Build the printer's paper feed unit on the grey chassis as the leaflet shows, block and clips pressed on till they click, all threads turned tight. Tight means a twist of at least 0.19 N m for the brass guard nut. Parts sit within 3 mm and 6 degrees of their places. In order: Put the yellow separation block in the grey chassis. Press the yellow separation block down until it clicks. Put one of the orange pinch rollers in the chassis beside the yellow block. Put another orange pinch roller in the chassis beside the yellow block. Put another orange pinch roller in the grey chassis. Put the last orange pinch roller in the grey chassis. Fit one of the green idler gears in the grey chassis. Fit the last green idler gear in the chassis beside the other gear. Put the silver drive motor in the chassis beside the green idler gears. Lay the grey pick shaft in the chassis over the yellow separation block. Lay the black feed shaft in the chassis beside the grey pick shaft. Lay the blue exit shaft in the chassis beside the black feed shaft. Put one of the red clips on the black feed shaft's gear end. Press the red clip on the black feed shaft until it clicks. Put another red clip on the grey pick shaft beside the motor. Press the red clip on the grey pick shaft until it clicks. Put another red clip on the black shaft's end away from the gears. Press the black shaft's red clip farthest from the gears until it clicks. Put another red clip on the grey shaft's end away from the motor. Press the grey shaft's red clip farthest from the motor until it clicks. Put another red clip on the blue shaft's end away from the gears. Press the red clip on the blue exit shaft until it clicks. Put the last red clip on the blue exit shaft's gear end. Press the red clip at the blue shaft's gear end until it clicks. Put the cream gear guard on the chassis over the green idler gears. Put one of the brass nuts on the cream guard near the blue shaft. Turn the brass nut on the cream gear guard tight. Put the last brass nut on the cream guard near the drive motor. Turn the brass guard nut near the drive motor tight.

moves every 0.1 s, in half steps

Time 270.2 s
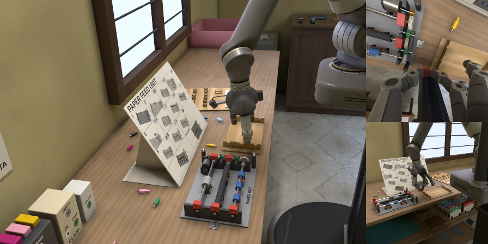C527 R544644502514599508506492599011t500481675i530595676m500515678r470595676e589495520

R471498389498544502500
R478506417498534500500
R487516451498522500500
R494512479498510502500
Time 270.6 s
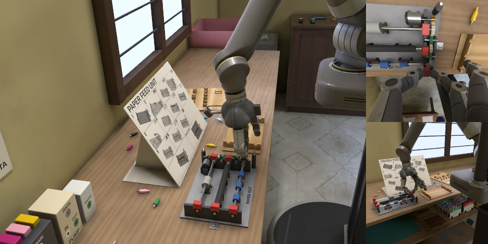C527 R540646486516599504529492595011t500481675i530595676m500515678r470595676e585501511

hold
R502500502
hold
hold
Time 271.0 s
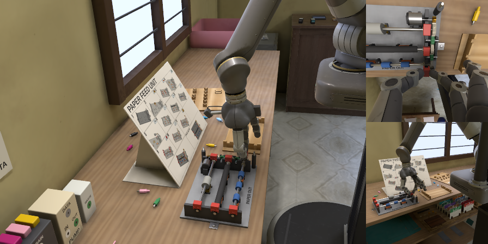C527 R540647486515599503529493595011t500481675i530595676m500515678r470595676e585501511

hold
R500504500
R500512502
R500518502500498500500
R500518502
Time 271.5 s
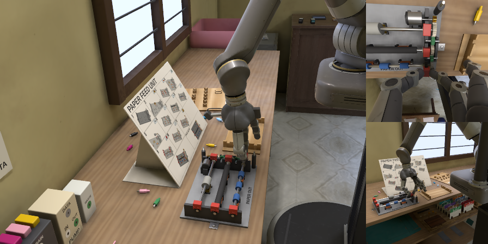C527 R540649486515599503528493596011t500481675i530595676m500515678r470595676e583502510

R498514500
R500510500
hold
hold
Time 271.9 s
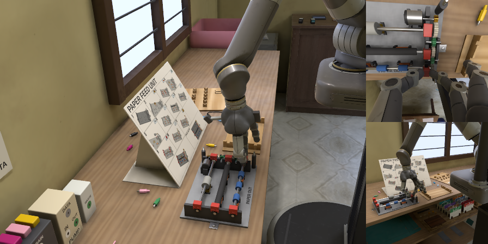C527 R540651486515599503528493596011t500481675i530595676m500515678r470595676e582503510

R500500500
hold
Rt500507498m500489496
Rt500502499m500496499
